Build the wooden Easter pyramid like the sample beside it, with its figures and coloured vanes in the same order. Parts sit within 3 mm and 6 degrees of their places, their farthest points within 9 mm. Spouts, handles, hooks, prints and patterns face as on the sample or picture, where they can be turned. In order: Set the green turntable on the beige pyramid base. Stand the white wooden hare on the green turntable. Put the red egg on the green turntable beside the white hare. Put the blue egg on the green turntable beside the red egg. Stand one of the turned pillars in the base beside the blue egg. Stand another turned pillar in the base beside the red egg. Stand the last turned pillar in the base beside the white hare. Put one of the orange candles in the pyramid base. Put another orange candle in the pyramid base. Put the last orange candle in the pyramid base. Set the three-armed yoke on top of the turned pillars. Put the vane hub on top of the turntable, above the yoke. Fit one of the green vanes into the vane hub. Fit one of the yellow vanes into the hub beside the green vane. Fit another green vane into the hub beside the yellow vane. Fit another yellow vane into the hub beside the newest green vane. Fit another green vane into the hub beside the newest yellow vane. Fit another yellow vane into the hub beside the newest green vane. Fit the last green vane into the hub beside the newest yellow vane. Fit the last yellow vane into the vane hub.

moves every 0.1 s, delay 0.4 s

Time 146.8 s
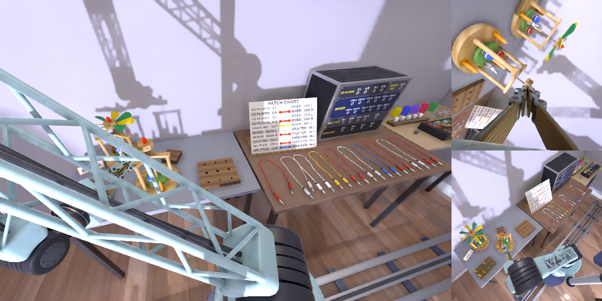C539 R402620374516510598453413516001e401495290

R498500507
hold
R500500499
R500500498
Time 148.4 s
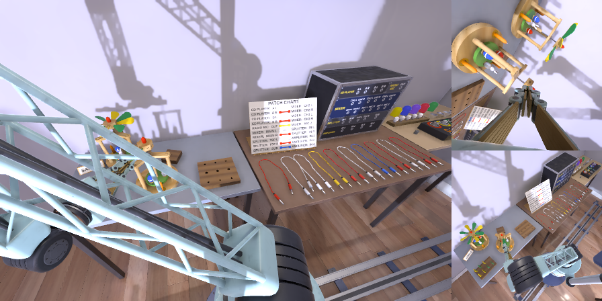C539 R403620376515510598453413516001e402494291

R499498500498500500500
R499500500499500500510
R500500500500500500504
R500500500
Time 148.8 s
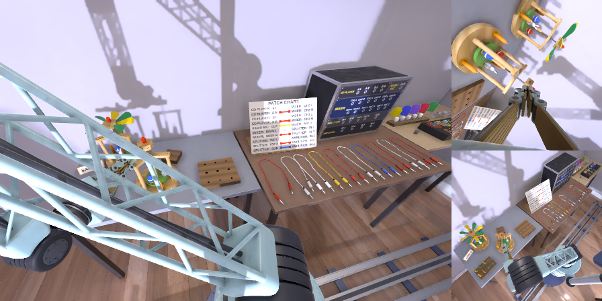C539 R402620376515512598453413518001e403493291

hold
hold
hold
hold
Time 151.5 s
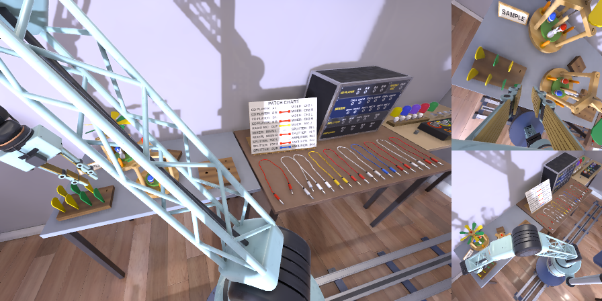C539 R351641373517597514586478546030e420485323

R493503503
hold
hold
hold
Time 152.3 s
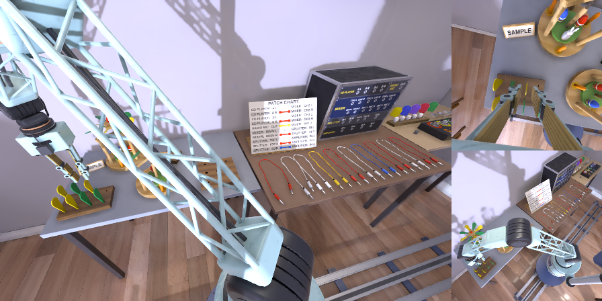C539 R337646380502600502594498533030e419490334

R500510500
R500519501
R500524501500501499500
R500522500
R500515500500500499484
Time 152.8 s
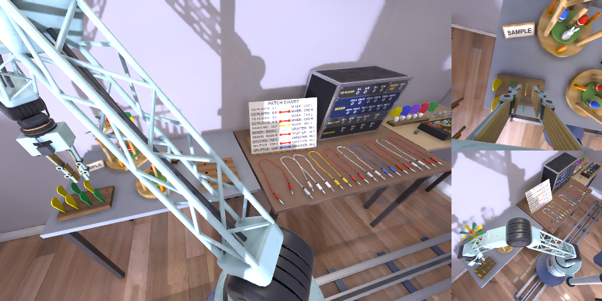C539 R337648380502600502594498533020e418491334

R500506500
R500502500
R500502500
hold
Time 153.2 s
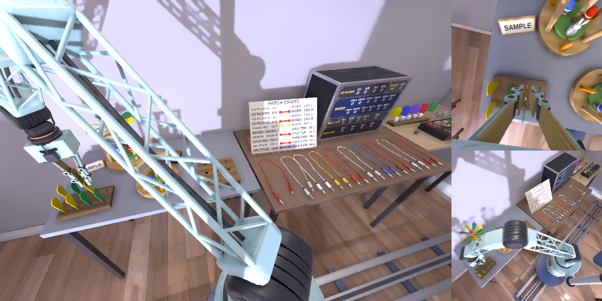C539 R337656380503600501594496533007e414496336

hold
R500499500
R500494500
R500480499
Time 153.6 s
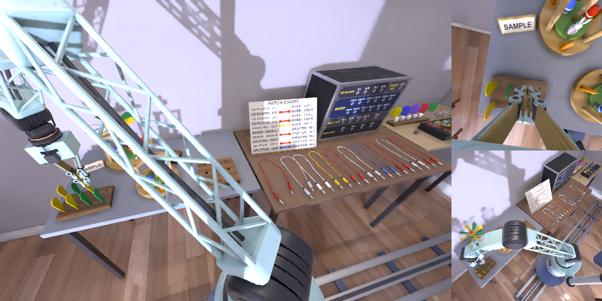C539 R337656380504600502594496533001e414496336

R501466498501499497500
R507460495504494486500
R514462494507489475500
R521467493509485466500
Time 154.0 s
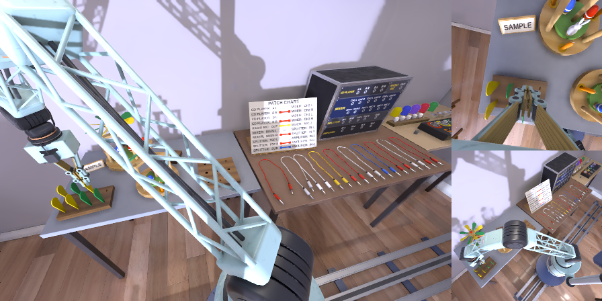C539 R338653380503600502594496533001e416494335

R528470493510484461500
R533476494511484459500
R536478495511484458500
R536480497510484458500
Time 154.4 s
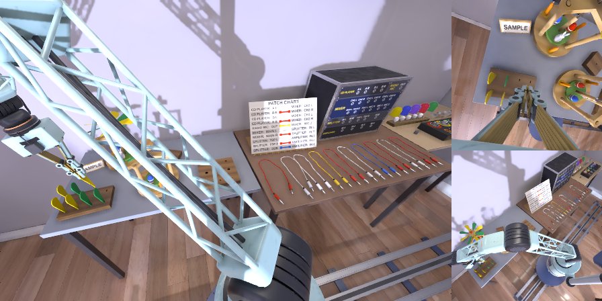C539 R343637378528595511585470544001e411495328

R537481499510484458500
R537482503509484457500
R537484507509484458500
R536488513507487465500
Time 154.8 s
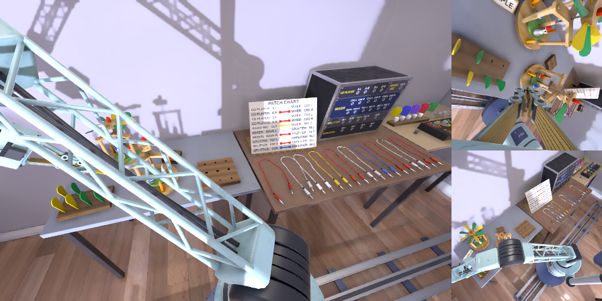C539 R357628376567567533545428553001e396507318

R534492517505491475500
R525496516502495486500
R513499509
R505500503
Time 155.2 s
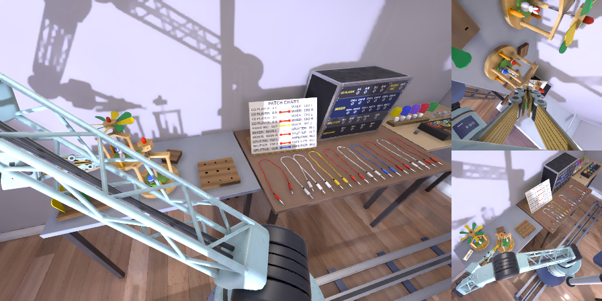C539 R373621379580521556490413548001e386519313

hold
hold
hold
hold
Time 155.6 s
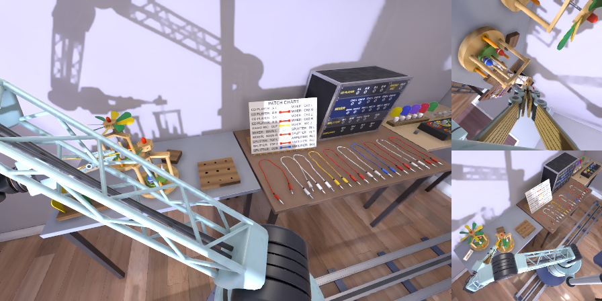C539 R380620384580510559477414545001e386521314

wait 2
R507501505501500500500
R513502509
R512502508
R504501503500500501500
R499500500
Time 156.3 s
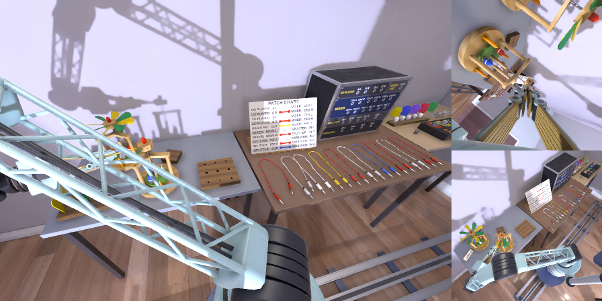C539 R380620384580510559477414545001e386520315

hold
R499500499
hold
hold
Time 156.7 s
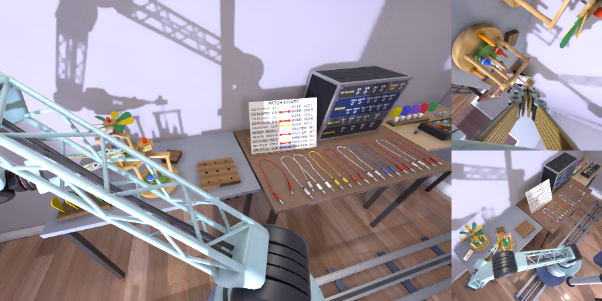C539 R383621386580510560477413544001e387520316

hold
R504499503499500501500
R507499505
R506499504499499502500
hold
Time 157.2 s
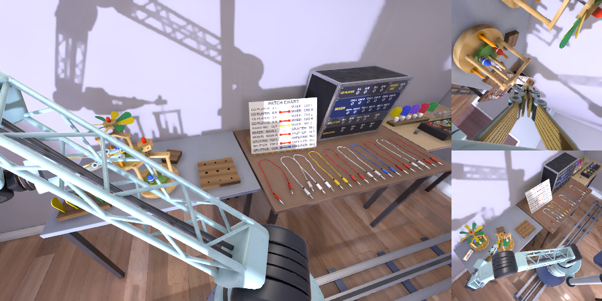C539 R383620386580510560478413545001e387520316

R500500500
R498501499
R499501498500499500500
R501500497500497500500
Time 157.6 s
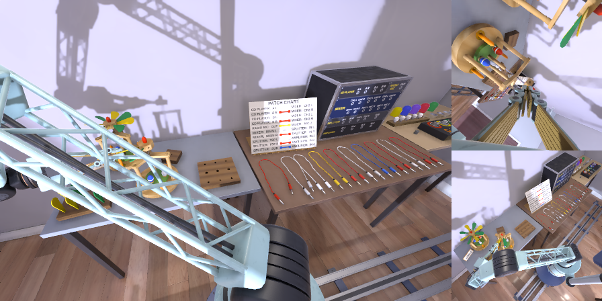C539 R385620387579512560479413545001e388517317

R505500494500492500500
R508500490500487500500
R512500485499482500500
R515499484499479501500
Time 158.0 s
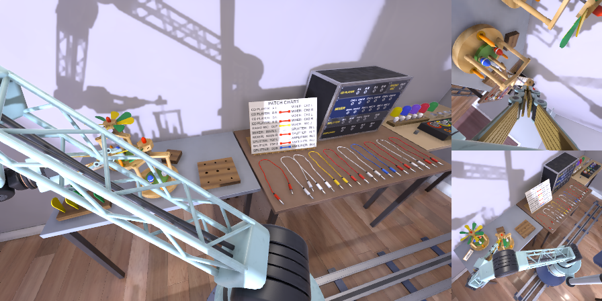C539 R385620387578512561478413545001e388517316

R518499485499478501500
R519499486498478501500
R520499488498479500500
R520499490499481500500
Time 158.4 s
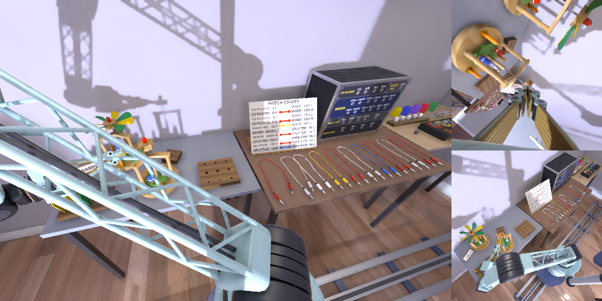C539 R389620382560510579466413537001e393507304

R518500493499484500500
R515500495499487500500
R510500497499492500500
R505500499500496500500
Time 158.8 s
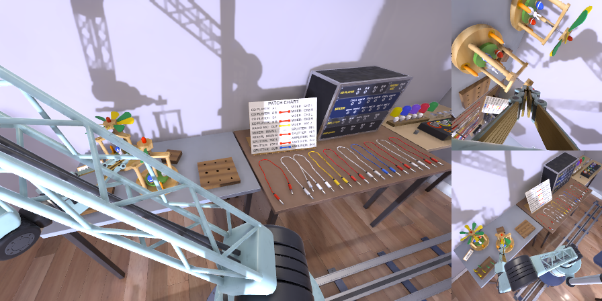C539 R397620377529511595456413524001e400496293

hold
hold
R500500500
hold
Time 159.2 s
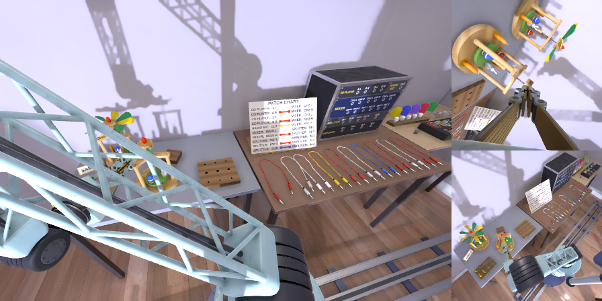C539 R402620375514512598453413517001e403493291

hold
R501500500
hold
R501500500
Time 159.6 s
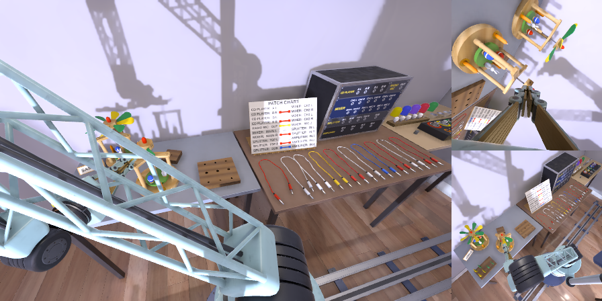C539 R402620375515512598453413517001e403493291

R501500500500500500510
R500500500500500500504
R500500500
hold
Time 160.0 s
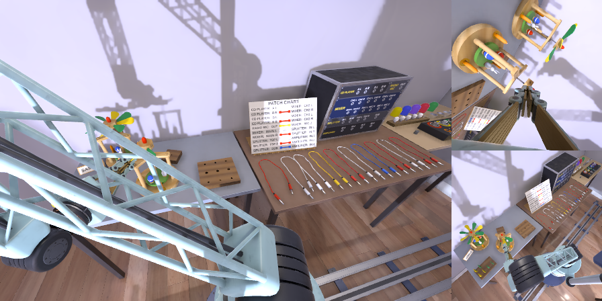C539 R403620375515512598453413517001e403493291

hold
hold
hold
hold
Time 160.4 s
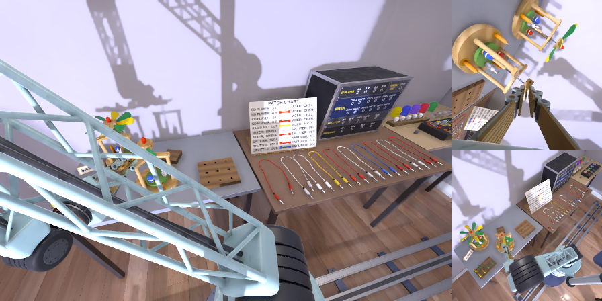C539 R403620375514512598453413517010e403493291

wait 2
R500500497500500500520
R499499493
R497498484
R496498475500501500500
R491498465497505504500
R486501461494510509500
R480507470489517517500
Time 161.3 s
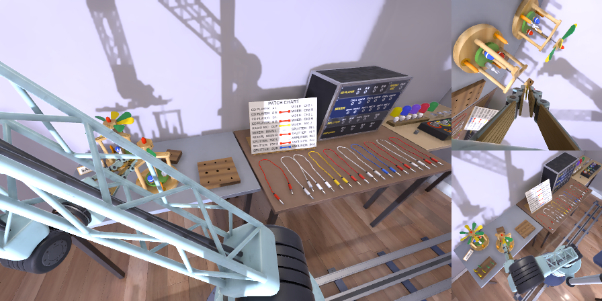C539 R402620373514512598453413517022e403492288

R475514483484523524500
R474518497481526527500
R473519503481525527500
R473520509481524527500
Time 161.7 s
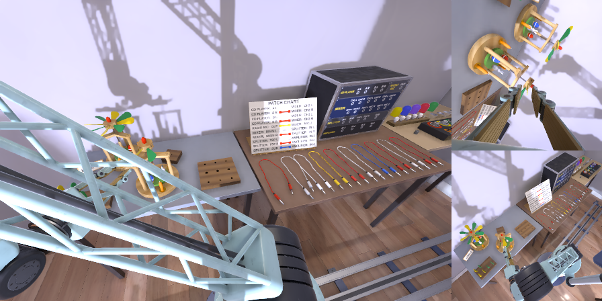C539 R399619361520516597460411523030e405490279

R474518512481524528500
R474518513481524528500
R474518513481524528500
R473517513481524528500
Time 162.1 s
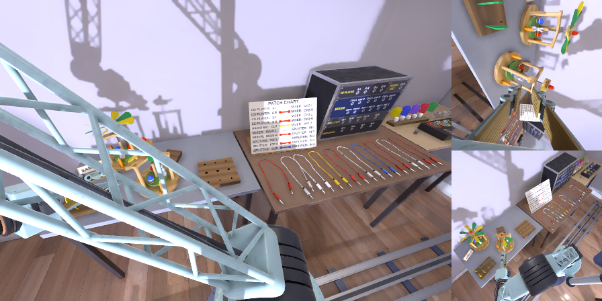C539 R388627357541551576509415552030e414482290

R473516513481524528500
R471516512480525528500
R469515513481525528500
R467515513483522525500
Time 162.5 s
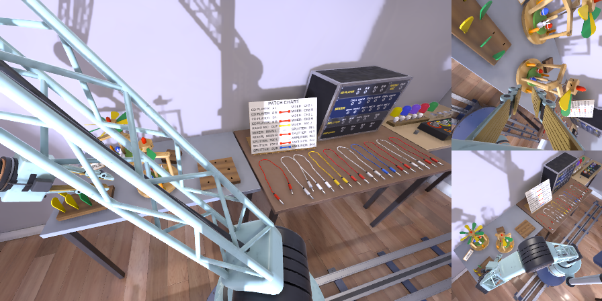C539 R378634361540578548551437559030e420479303

R466514512487517520500
R473511509492510513500
R484506506
R493502503499501503500
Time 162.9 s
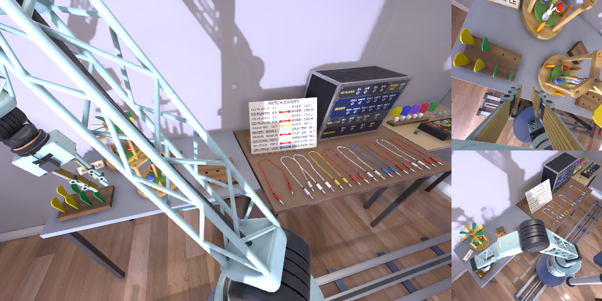C539 R365642366516598511589481541030e429478323

hold
hold
hold
R500500500
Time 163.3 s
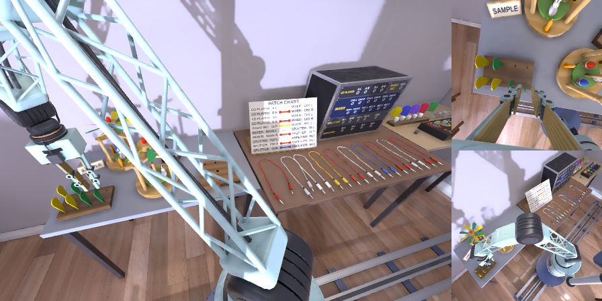C539 R355646368503600500595497531030e428480328

hold
hold
hold
R500504500500500500486
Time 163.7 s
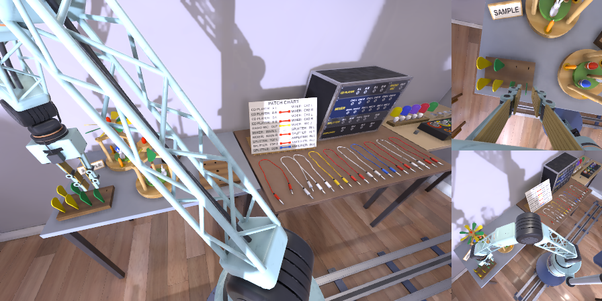C539 R355646369502600500595498531030e429480328

R500510500
R500519500501499500500
R500524499501498499500
R500521499
R500515500501499500484
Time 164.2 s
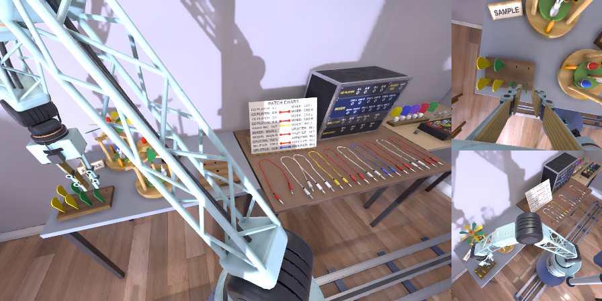C539 R355647369502600500595498531030e428481329

R500506500
hold
R500502500
hold
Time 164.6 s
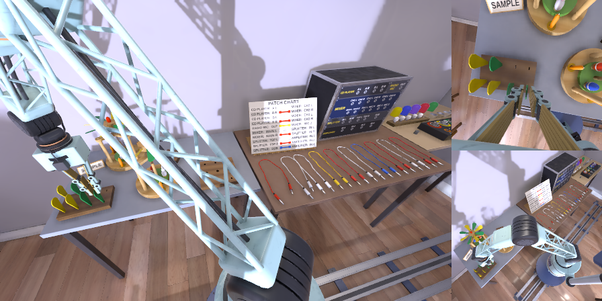C539 R355655368503600500595497532016e424484330

hold
R500499500
R500495499
R499481499500500499500
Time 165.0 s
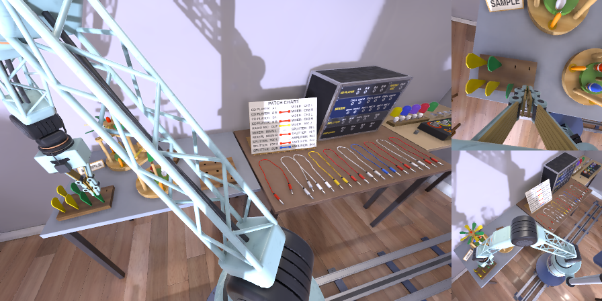C539 R355656369503600501594497533001e423485330

R499469500501498496500
R502464501504494487500
R505467504507489477500
R507468506509487469500
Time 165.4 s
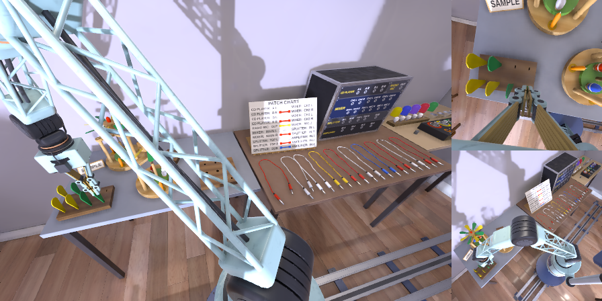C539 R355655368502600501594497533001e425483329

R509470508510486465500
R511471509511486463500
R513471510512485461500
R515472511511485459500
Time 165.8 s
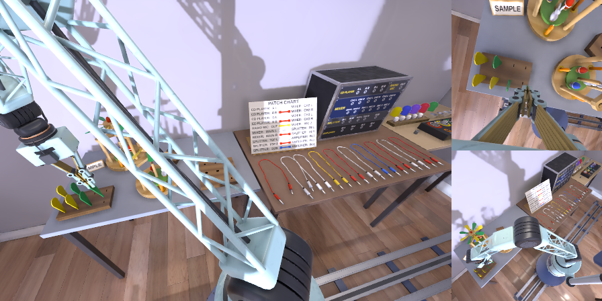C539 R356641369521597508588477542001e420485324

R518474512510485458500
R521479514509484458500
R525484515509484457500
R527490517508485462500
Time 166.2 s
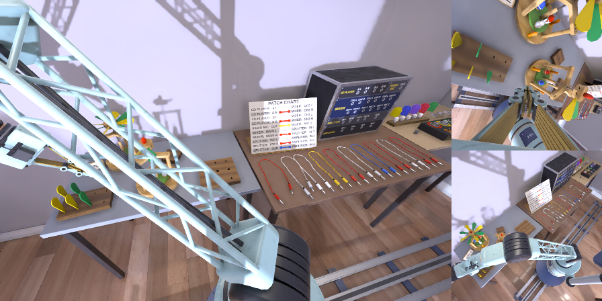C539 R361628373560575528557436551001e401501318

R528497518506489471500
R524500515503494483500
R515501510501498493500
R507500504
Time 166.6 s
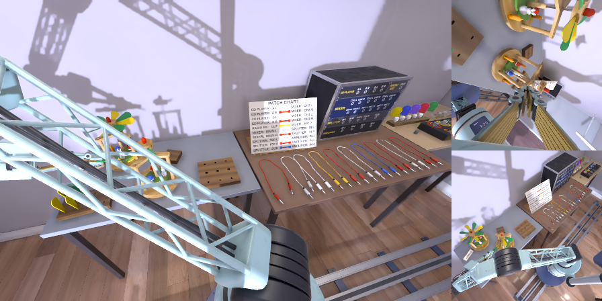C539 R369620378580537547510414551001e390514315

R502500501500500500500
hold
hold
hold
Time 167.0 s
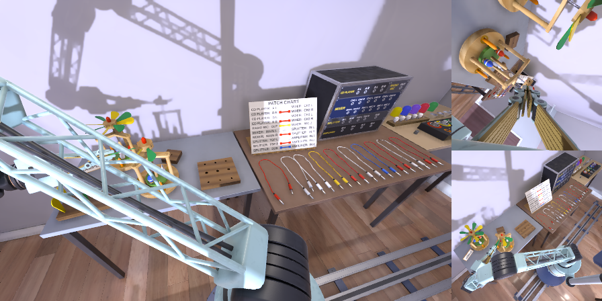C539 R379620384581511557480413545001e385521316

hold
hold
hold
R504501502500499499500
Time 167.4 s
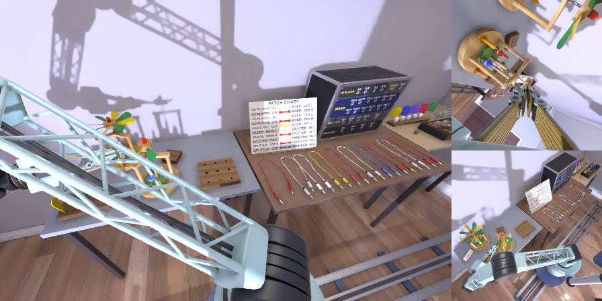C539 R379620385581511557480413545001e386521316

R507502504
R507502504500499499500
R505501503
R504500502499500500500
R504500503499501501500
R504500503
R504500504
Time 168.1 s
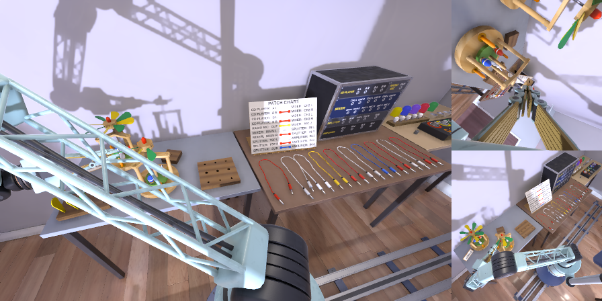C539 R381620386581510558478413545001e386521316

R504500503
R504500503
R503500502
R503500501
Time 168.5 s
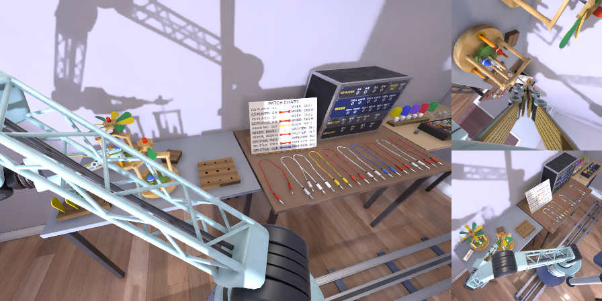C539 R383620387581511558479414546001e387520317

hold
R500500500
hold
R499500500
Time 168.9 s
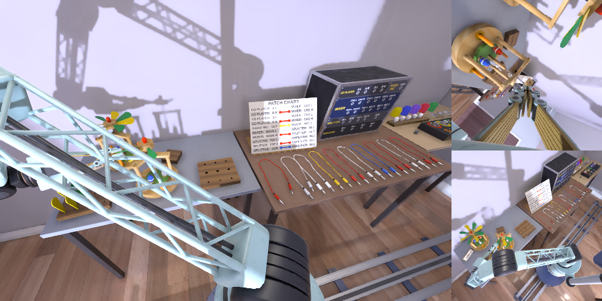C539 R384620388581511558479414546001e387519318

hold
hold
hold
R501500499500498500500
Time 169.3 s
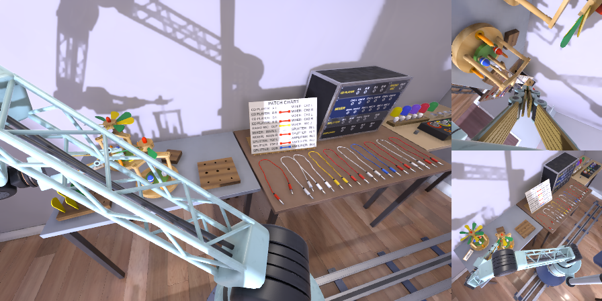C539 R384620388581511558479414546001e387519318

R502500497499496500500
R505500493499491500500
R508500489500487501500
R512500485500482501500
R515500484499479501500
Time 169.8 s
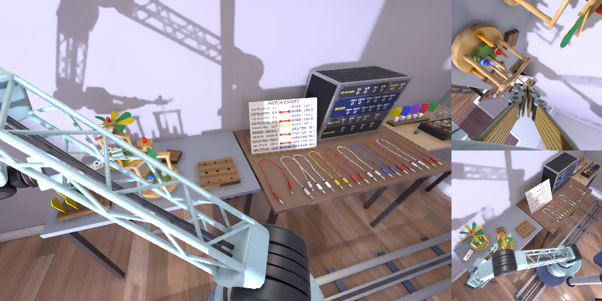C539 R384620388580511559478414545001e388518317

R518500484498477501500
R519499485498478500500
R520499488499479500500
R520500491499480500500
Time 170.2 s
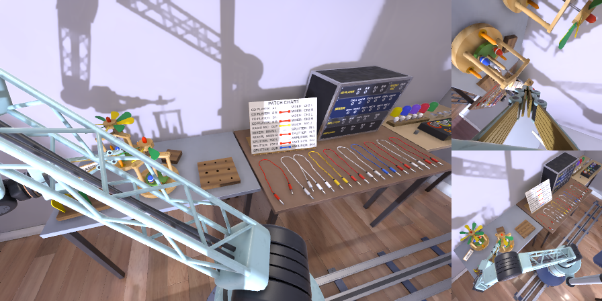C539 R388620383565510576468413539001e392508305

R519500493499482500500
R516500494499486500500
R510500497499492500500
R505500499
